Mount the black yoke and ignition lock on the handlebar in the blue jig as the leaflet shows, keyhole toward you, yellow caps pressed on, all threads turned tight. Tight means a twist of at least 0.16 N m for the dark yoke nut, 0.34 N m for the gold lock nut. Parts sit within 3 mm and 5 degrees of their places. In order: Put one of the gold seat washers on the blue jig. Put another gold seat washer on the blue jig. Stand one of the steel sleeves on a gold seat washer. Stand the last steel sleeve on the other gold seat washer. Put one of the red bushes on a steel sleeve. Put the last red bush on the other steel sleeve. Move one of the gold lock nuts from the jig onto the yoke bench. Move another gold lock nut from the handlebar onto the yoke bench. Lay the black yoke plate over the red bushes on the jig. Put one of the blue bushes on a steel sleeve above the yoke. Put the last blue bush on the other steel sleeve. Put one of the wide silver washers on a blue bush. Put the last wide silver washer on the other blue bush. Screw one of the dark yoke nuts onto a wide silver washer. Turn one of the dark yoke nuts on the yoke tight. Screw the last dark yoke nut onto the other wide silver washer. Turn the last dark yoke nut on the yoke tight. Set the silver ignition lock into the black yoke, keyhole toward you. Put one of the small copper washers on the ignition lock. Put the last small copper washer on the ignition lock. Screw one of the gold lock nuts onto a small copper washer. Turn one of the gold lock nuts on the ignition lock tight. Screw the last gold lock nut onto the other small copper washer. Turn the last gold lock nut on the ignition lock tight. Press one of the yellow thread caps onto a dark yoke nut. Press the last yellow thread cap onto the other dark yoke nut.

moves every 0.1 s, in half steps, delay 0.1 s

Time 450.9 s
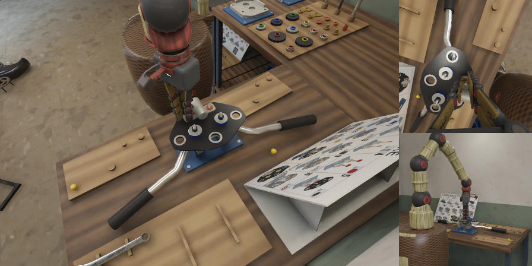C554 R485609345500600500422499563013e469465415

hold
hold
R500496502498510500500
R500496502498520500500
R500496502499526498500
R500498502500528498500
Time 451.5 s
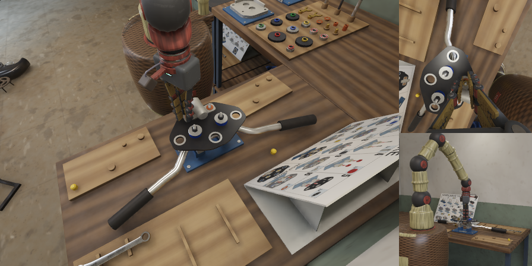C554 R485609345500600500423500564013e469464416

R500498500500522500500
R500498500500516500500
R500496500500514500500
R500496500500512500500
R502498500498512500500
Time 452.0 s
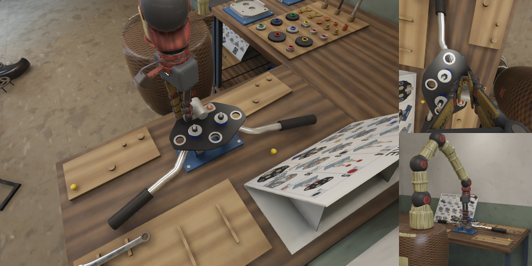C554 R485609346500600500434500575014e469465415

R502498500498512500500
hold
hold
hold
R500498502500500500500
hold
